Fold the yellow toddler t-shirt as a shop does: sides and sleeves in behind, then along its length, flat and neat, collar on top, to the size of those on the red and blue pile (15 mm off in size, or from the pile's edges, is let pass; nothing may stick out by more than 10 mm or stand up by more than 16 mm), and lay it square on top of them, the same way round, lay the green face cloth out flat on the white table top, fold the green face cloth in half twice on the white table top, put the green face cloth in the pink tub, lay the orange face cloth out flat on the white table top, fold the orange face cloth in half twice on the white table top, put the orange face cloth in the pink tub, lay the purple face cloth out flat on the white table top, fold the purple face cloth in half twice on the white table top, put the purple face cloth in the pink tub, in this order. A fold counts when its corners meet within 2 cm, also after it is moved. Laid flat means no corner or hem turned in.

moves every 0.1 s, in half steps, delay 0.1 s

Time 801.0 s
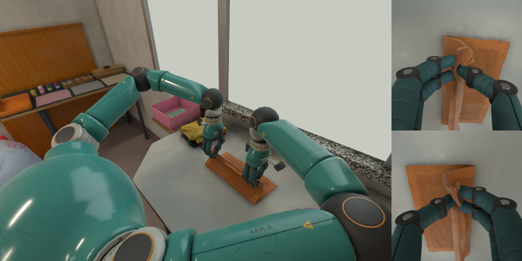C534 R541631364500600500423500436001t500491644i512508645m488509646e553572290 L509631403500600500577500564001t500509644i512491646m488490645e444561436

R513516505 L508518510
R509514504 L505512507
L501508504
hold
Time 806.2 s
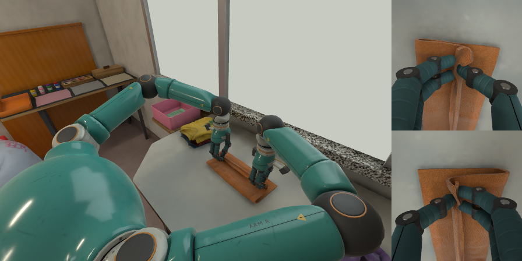C534 R548641370500600500423500436001t500491644i512508645m488509646e553577295 L517641409500600500577500564001t500509644i512491646m488490645e448569435

R508508502t500503499i500498499m500497499 L505508507t500498499i500503499m500503499
R506504501t500497500i500503500m500503500 L505504507t500504501i500497500m500498500
R506502501t500492501i500508501m500507500 L503504507t500509502i500493501m500493501
R505502503t500493501m500506500 L503504505
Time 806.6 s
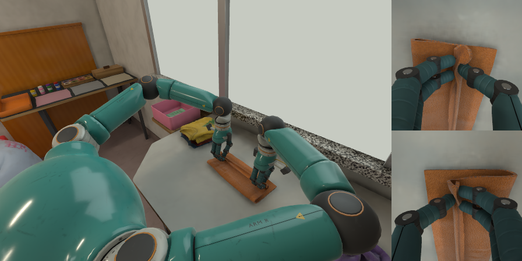C534 R550642371500600500423500436004t500489644i512510645m488511646e553578296 L518642410500600500577500564005t500511644i512489646m488489646e449570435

R505502505t500490501i500509501m500510501 L504502503t500510501i500491501m500491501
R505500505t500494501m500506501 L505500503i500495500m500495500
R505500503t500494500i500506500m500507500 L505500503t500506500i500494500m500494500
R504500503t500496500i500505500m500504500 L505500503
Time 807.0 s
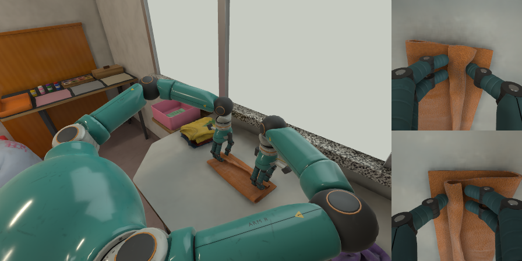C534 R551642372500600500423500437023t500479645i512519647m488519647e553579297 L519642411500600500577500564024t500522646i512481647m488481646e450570434

R503500505t500495500i500506500m500505500 L505500503t500504500i500494500m500495500
R505500505m500504500 L505500503m500496500
R505500505t500495500i500505500m500505500 L505500505t500505500i500494500m500495500
R505500503i500504500m500504500 L505500505i500496500
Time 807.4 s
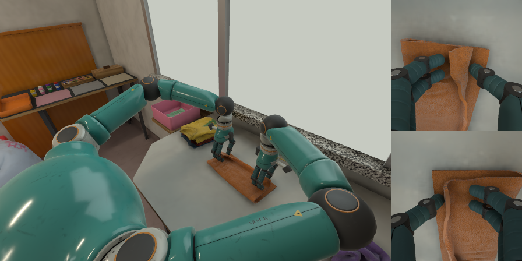C534 R552642373500600500423500436034t500474645i512525647m488525646e553579298 L520642412500600500577500564033t500526646i512475647m488475646e450571434

R505500503t500495500i500505500m500505500 L504500503t500506500i500495500m500494500
R505500505t500496500m500504500 L504500503t500503500m500496500
R503500505t500494500i500505500m500506500 L505500505t500505500i500494500m500494500
R505500503t500496500m500504500 L505500505i500496500m500497500
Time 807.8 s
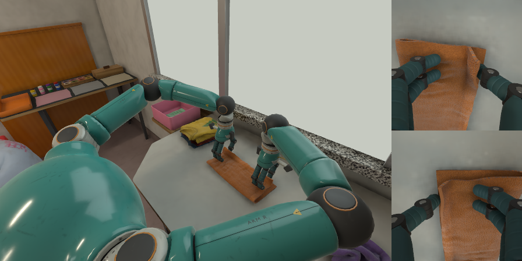C534 R553642374500600500423500437044t500469645i512530647m488530647e553579299 L521642413500600500577500564044t500531646i512470647m488470647e451571434

R505500503t500494500i500506500m500506500 L505500503t500506500i500494500m500494500
R505500503t500496500i500504500m500504500 L505500503t500504500i500497500m500497500
R505500505t500494500i500506500m500506500 L505500503t500506500i500494500m500494500
Rt500496500 L505500503
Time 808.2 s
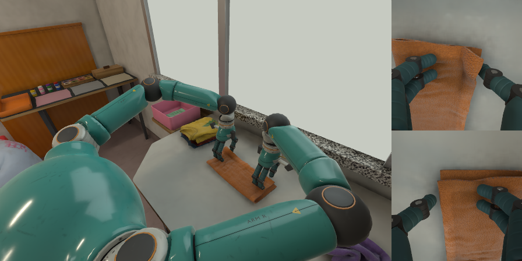C534 R554642374500600500423500436055t500463645i512535647m488535646e553579299 L522642414500600500577500564054t500536646i512465647m488465647e452571433

R502500502
R502500500
hold
hold
R500494500 L502498502
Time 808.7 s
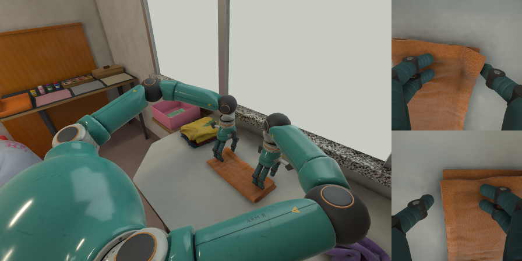C534 R555642375500600500423500436062t500460645i512538647m488539646e553579300 L523642414500600500577500564061t500540646i512461647m488462647e452572433

R502488500t500501500i500499500m500499500 L503496505t500501500i500499500m500499500
R502484502 L504494503
R502484502500498502500 L504494503
R500486502500492500500t500504500i500497500m500497500 L504492503
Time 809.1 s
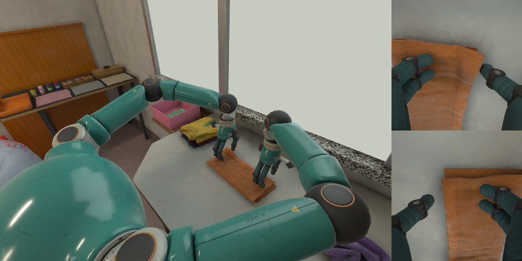C534 R555640375500600500423500436061t500461645i512538647m488538646e553578300 L523641415500600500577500564062t500540646i512461647m488461646e452571433

R500490500502484500500t500501500i500499500m500499500 L504490503
R500492498502478500500t500504500i500497500m500497500 L502486502
R499494496502476500500t500501500i500499500m500499500 L502482502t500499500i500501500m500501500
R497494493502474500500t500504500i500497500m500497500 L499478504
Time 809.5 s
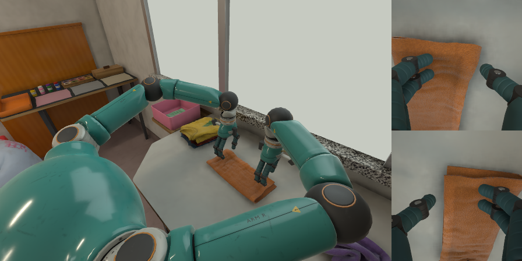C534 R555637375500600500432500427056t500463645i512536647m488536647e553578300 L524639415500600500577500564063t500540646i512461647m488461646e452571432

R497494493502472500500t500501500i500499500m500499500 L499476504
R497494493500470500500m500499500 L497474505i500501500
R497494493500470500500t500501500i500499500 L497476505498500500500
R497494493502470500500t500501500m500498500 L495478507497500495500t500496500i500503500m500503500
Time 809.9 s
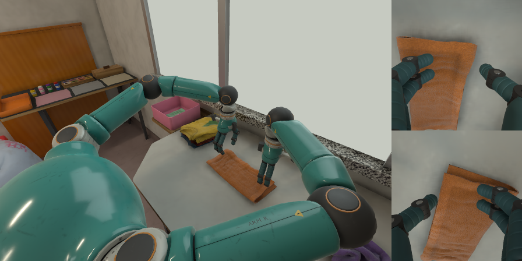C534 R554636373499600501449500414053t500465645i512535647m488535647e553578298 L523633417500600500577500564061t500540646i512461647m488462647e451568432

R498494491502470500500m500499500 L495480507497502493500t500499500i500501500m500501500
R496496491502470500500t500504500i500497500m500497500e502496488 L492480509495502493500t500496500i500503500m500503500
R497498493502470500500t500501500e498494487 L488482508493502493500t500499500i500501500m500501500
R497500495502468500500t500503500m500497500 L486484511494502491500
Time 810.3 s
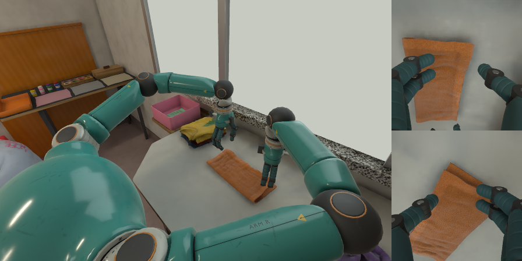C534 R554635372498600502470501405049t500467646i512533647m488534647e553577296 L522629418505600497577498563057t500537646i512463647m488463647e448566435

R497500495502466500500t500499500i500499500m500499500 L485484513494504491500i500501500
R499500494504466501500 L483482515493504493500
R499502494504466499500t500499500 L483484515493502493500t500499500
R499504496502466498500m500499500 L481484515494502491500i500501500m500501500
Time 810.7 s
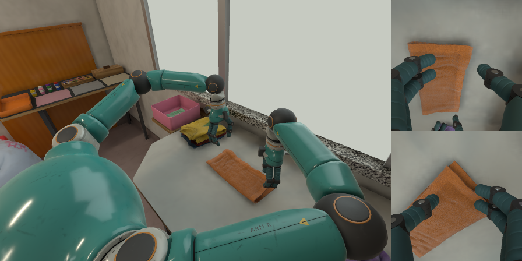C534 R553635371497600503495503400048t500467646i512532647m488532647e554578294 L518625421511599492579496561056t500537646i512464647m488464647e440566440

R498504498502466498500 L478486516495502493500
R499506496504466499500 L478486518495502493500i500501500m500502500
R499506496504468501500t500501500i500499500 L478488516493502493500m500501500e460494517
R501508496502470500500 L476490518495502493500t500496499i500503499m500503499
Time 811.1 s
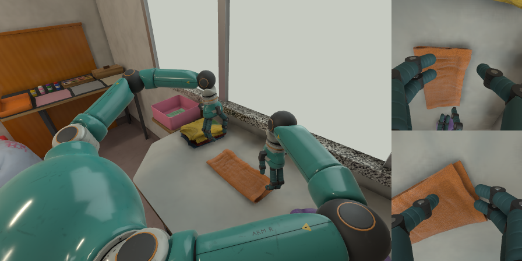C534 R553636370497600505521505402048t500467646i512532647m488531647e554579292 L514622424517598488579493561054t500536646i512465647m488465647e432565444

R500508498502470498500 L476490518495502493500t500499500i500501500m500501500
R500508498504472499500 L478490518495502493500t500496500i500503500m500503500
R500508498504474501500 L478492516495502495500t500499500i500500501m500500501
R501508496502476500500 L479494514495502495500t500501500
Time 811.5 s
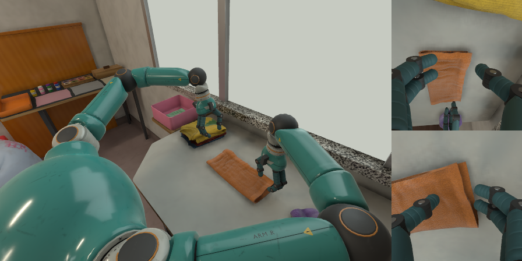C534 R553638369496600506542507410047t500468646i512531647m488531647e554580291 L509620428522596484580491560049t500533645i512467647m488467646e424565447

R498508498502478498500t500501500i500499500m500499500 L481496515497502495500
R498508498502480498500 L483496515497502495500t500501500
R500506498500484500500 L484496511497500495500i500501499
R500504500500490500500 L491498506498500498500
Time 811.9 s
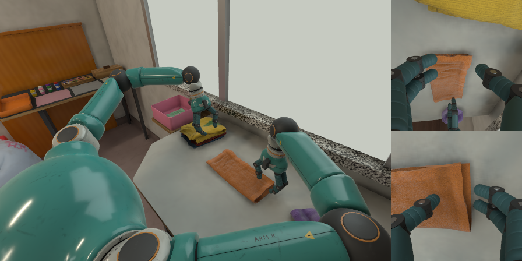C534 R553640369495600507556508418045t500468646i512531647m488531647e554581289 L505619431526595481580490559051t500534645i512466647m488466647e417566449

hold
L500500500
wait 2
R500506500
R500512500e500498500
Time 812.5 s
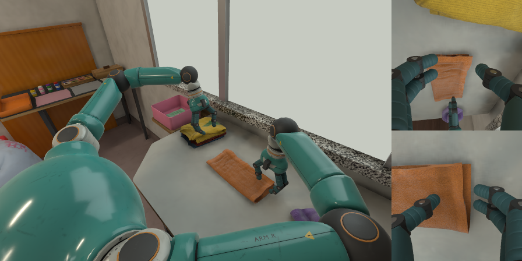C534 R553640369495600507559508419045t500469646i512531647m488531647e554582290 L504619431527595481580489559050t500534645i512467646m488466647e415566450

R500516500
R500516500
R500516500
R500514500
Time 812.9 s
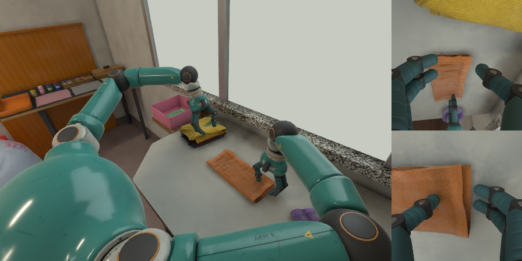C534 R553643369495600506559508419045t500469646i512531647m488531647e554582290 L504619431526595481580489559050t500534645i512467646m488466647e415566450

R500508500
hold
hold
R500500502t500502500i500498500m500499500
R497500504t500505499i500496499m500496499
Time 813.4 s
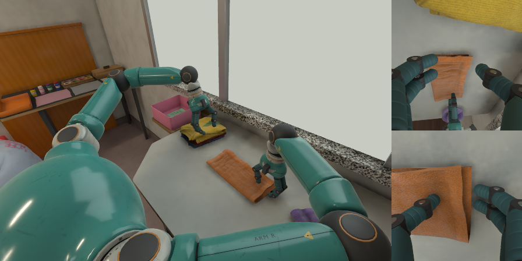C534 R553645369495600507559508419045t500469646i512531647m488531647e555583290 L504619431527595481580489559050t500534645i512467646m488466647e415566450

R497500505t500505500i500495500m500495500
R497500505t500505500i500495500m500495500
R497500505t500504500i500496500m500496500
R497500505t500505500i500495500m500495500
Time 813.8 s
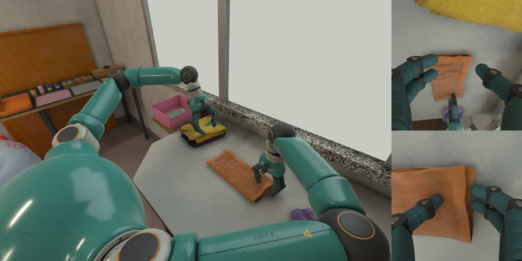C534 R552645370495600507559508419036t500473645i512526647m488526646e555583291 L504619431526595481580489559050t500534645i512467646m488466647e415566450

R497500505t500505500i500495500m500495500
R495500505t500504500i500495500m500495500
R495502505t500505500i500495500m500495500
R497502505t500505500i500495500m500495500
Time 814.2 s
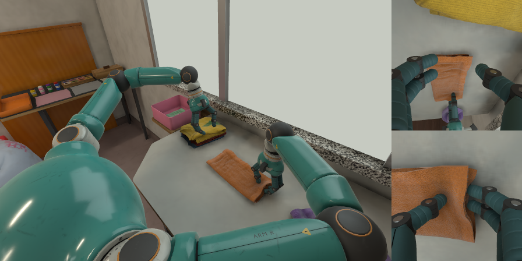C534 R551645371495600507559508419026t500478645i512521647m488521646e554583292 L504619431526595481580489559050t500534645i512467646m488466647e415566450

R497500505t500504500i500495500m500495500
R497500505t500504500i500495500m500495500
Rt500503499i500498499m500498499
Rt500507498i500495498m500495498
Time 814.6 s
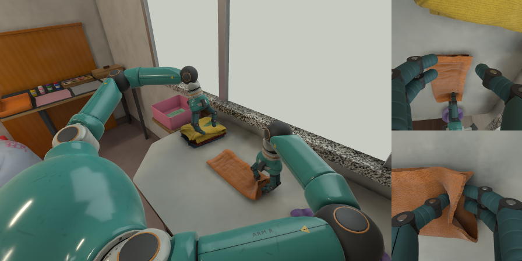C534 R550645372495600507559508419016t500483645i512516647m488516647e554583293 L504619431526595481580489559050t500534645i512467646m488466647e415566450

Rt500511496i500492497m500492497
hold
Ri500493498m500493498
Rt500507497i500494498
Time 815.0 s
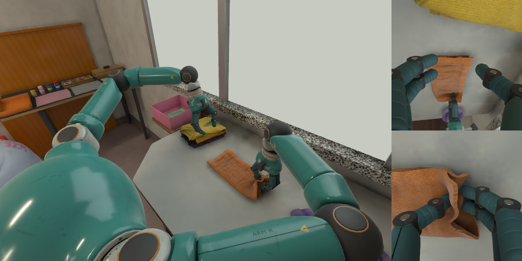C534 R550645372495600507559508419007t500488644i512512645m488512645e554583293 L504619431526595481580489559050t500534645i512467646m488466647e415566450

hold
Rm500495498
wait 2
R498494502m500495499
R498486502498500500500
R497480504
R497478505498500498500
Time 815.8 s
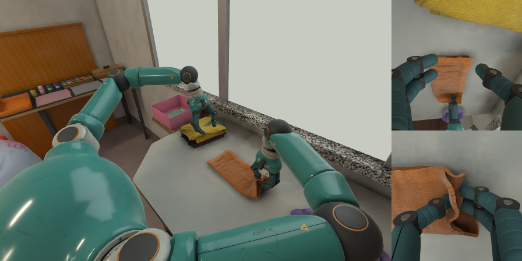C534 R550643372495600506559508419005t500488644i512511645m488511645e554583293 L504619431526595481580489559050t500534645i512467646m488466647e415566450

R495476507t500508497
R494474509498500500500
R494476509496500499500
R494476511496500497500
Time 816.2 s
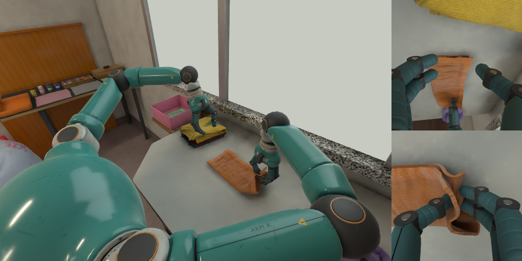C534 R549638374496600504559506419005t500489644i512511645m488511645e554581295 L504619431526595481580489559050t500534645i512467646m488466647e415566450

R491474513496500497500
R489472516m500495498
R488474520496500497500
R486476522496500497500
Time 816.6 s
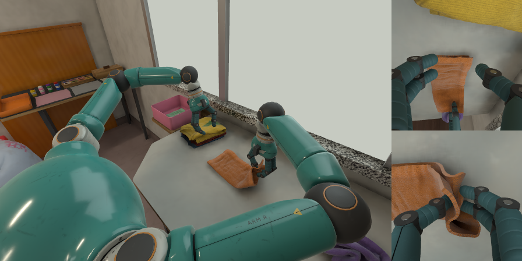C534 R547632377498600502559503419005t500489644i512511645m488511645e553578300 L504619431526595481580489559050t500534645i512467646m488466647e415566450

R485478524496500497500
R485482526496500497500i500494498
R482484527
R482486527
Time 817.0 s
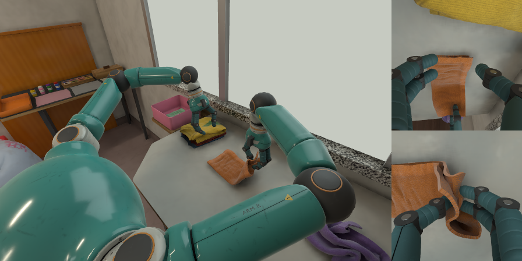C534 R544627382500600499559500419005t500489644i512511645m488511645e551576307 L504619431526595481580489559050t500534645i512467646m488466647e415566450

R482486529
R482488529
R482492529e487488526
R482498527
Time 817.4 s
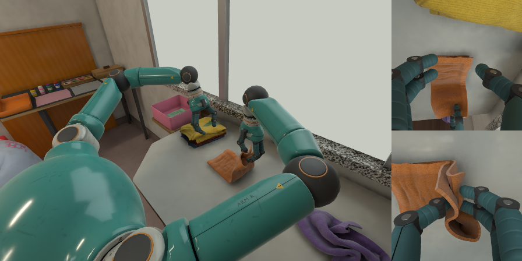C534 R540625388500600499559499419005t500489644i512511645m488511645e548574313 L504619431526595481580489559050t500534645i512467646m488466647e415566450

R485506526
R485512526
R486518522
R486520520
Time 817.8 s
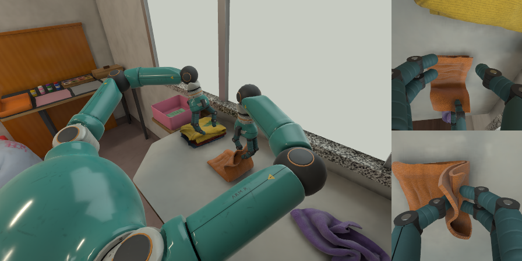C534 R536626394500600499559499419005t500489644i512511645m488511645e545574319 L504619431526595481580489559050t500534645i512467646m488466647e415566450

R488518518
R488518518
R491516515
R491516513
